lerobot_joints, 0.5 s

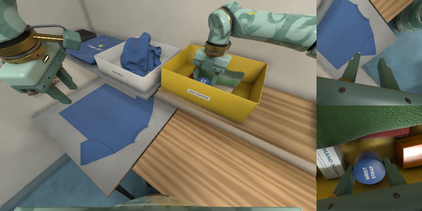R joints 104 33 -101 84 -108 107 49, 494 -177 516, -7 5 -100, -56 -83 0, 55. L joints 126 59 -98 131 -111 112 -56, 340 234 607, 21 1 -98, -98 0 -21, 36. Torso joints 539. Base. Head 0 48. Camera 98 0 825, 67 0 -74, 0 -100 0
{"right_j1.pos": 104.4, "right_j2.pos": 32.8, "right_j3.pos": -101.0, "right_j4.pos": 83.5, "right_j5.pos": -107.7, "right_j6.pos": 106.9, "right_j7.pos": 49.1, "right_grip.pos": 50, "left_j1.pos": 125.5, "left_j2.pos": 59.3, "left_j3.pos": -97.9, "left_j4.pos": 130.7, "left_j5.pos": -110.6, "left_j6.pos": 111.9, "left_j7.pos": -55.7, "left_grip.pos": 33, "t1.pos": 539.1, "forward.pos": 0.0, "left.pos": 0.0, "turn_left.pos": 0.0, "pan.pos": 0.0, "tilt.pos": 47.9}

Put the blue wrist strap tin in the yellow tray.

{"right_j1.pos": 99.9, "right_j2.pos": 33.1, "right_j3.pos": -101.0, "right_j4.pos": 83.9, "right_j5.pos": -108.5, "right_j6.pos": 102.8, "right_j7.pos": 51.0, "right_grip.pos": 48, "left_j1.pos": 125.5, "left_j2.pos": 59.4, "left_j3.pos": -97.9, "left_j4.pos": 130.7, "left_j5.pos": -110.6, "left_j6.pos": 111.9, "left_j7.pos": -55.7, "left_grip.pos": 33, "t1.pos": 539.2, "forward.pos": 0.0, "left.pos": 0.0, "turn_left.pos": 0.0, "pan.pos": 0.0, "tilt.pos": 47.9}
